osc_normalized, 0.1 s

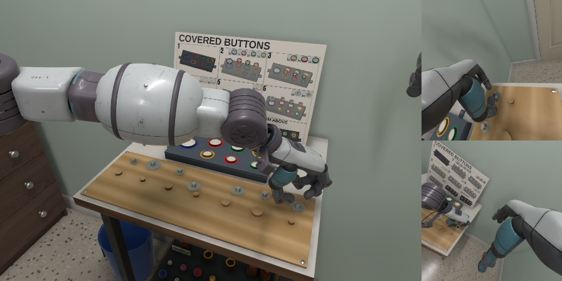R 663 -413 325, 0 0 -100, 100 0 0, 119, tips 21 -14 152, 30 130 154, 6 130 155. L 781 -286 20, 3 -7 -100, -54 84 -7, 10, tips 24 -37 133, 26 -79 135, 9 -54 93. Camera 283 -259 486, 78 28 -55, 33 -94 -1

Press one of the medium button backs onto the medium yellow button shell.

[0.000, 0.000, 0.000, 0.000, 0.000, 0.000, -1.00, 0.000, 0.000, 0.000, 0.000, 0.000, 0.000, 0.000, 0.000, 0.000, 0.000, 0.000, -0.020, 0.000, 0.000, 0.000, 0.94, 0.000, 0.000, 0.000, 0.003, 0.006, 0.000, 0.000, 0.000, 0.000]
